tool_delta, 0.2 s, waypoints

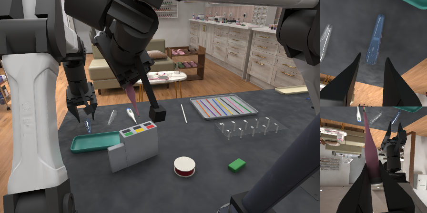R -77 154 437, -36 55 76, -80 24 -55, 18. L -264 337 617, -10 95 29, -93 2 -36, 42. Camera 367, -1 43 90, 100 3 0

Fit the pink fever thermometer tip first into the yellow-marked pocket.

R500500500500500500496 L498501470500499499532
